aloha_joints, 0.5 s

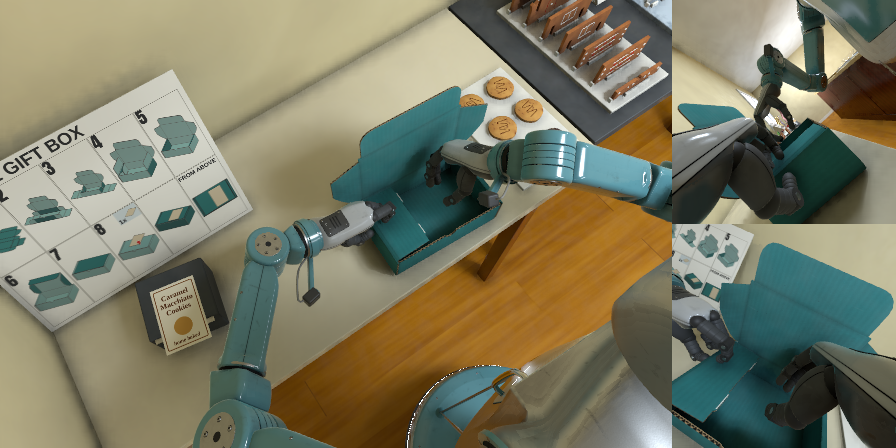R joints 40 23 -46 123 20 -90 64, 462 -44 92, 0 32 -95, 100 0 0, 28, tips 15 25 124, 21 68 125, 5 68 125. L joints 54 40 -63 82 134 -53 -89, 473 74 56, 0 -59 -81, 1 81 -59, 13, tips 17 -27 106, 17 -67 107, 6 -44 69. Torso joints 293. Base. Camera 162 284 900, 38 -16 -91, -50 -86 -6
[0.939, 0.700, -1.106, 1.428, 2.341, -0.928, -1.548, 0.14, 0.017, -0.027, 0.106, 0.017, -0.067, 0.107, 0.006, -0.044, 0.069, 0.694, 0.393, -0.810, 2.145, 0.343, -1.565, 1.121, 0.29, 0.015, 0.025, 0.124, 0.021, 0.068, 0.125, 0.005, 0.068, 0.125, 0.293, 0.000, 0.000, 0.000]

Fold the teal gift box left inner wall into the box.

[0.937, 0.699, -1.107, 1.424, 2.340, -0.929, -1.550, 0.10, 0.017, -0.029, 0.106, 0.018, -0.064, 0.107, 0.006, -0.044, 0.066, 0.523, 0.364, -0.720, 2.163, 0.375, -1.277, 1.202, 0.31, 0.015, 0.024, 0.125, 0.021, 0.070, 0.126, 0.005, 0.068, 0.125, 0.293, 0.000, 0.000, 0.000]
